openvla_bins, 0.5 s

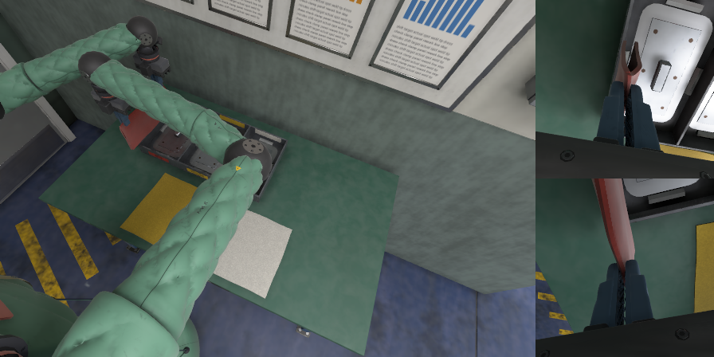R -485 -194 921, -10 51 86, 92 38 -12, 4. L -409 -346 1019, -10 52 85, 92 38 -12, 4. Base. Camera 1735, 10 -50 -86

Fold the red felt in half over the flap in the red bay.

152 121 181 130 126 131 0 153 121 180 129 125 130 0 128 128 128
